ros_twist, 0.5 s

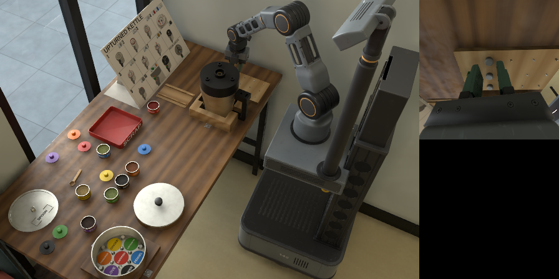R 462 -199 63, 0 0 -100, -100 -9 0, 28. Base. Camera -59 1211 1420, 26 -57 -78, -91 -42 0

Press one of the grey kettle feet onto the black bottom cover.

twist: {linear: {x: 0.001, y: 0.002, z: -0.021}, angular: {x: 0.00, y: 0.00, z: 0.00}}
gripper: {position: 0.028}
cmd_vel: {linear: {x: 0.000, y: 0.000}, angular: {z: 0.000}}
